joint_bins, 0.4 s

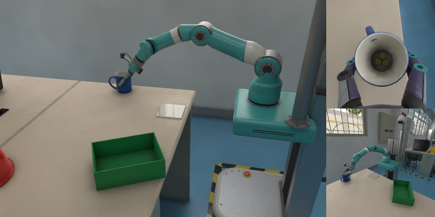R joints 7 62 53 1 30 70, 727 -64 822, 63 -1 -78, -1 -100 0, 90, tips 0 -52 124, 10 52 124, -10 52 124. Torso joints 461. Camera 169 1207 1429, 24 -84 -49, -97 -26 -3

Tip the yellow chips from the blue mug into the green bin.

128 132 123 127 130 128 234 128 120 126 128 133 127 128 133 127 128
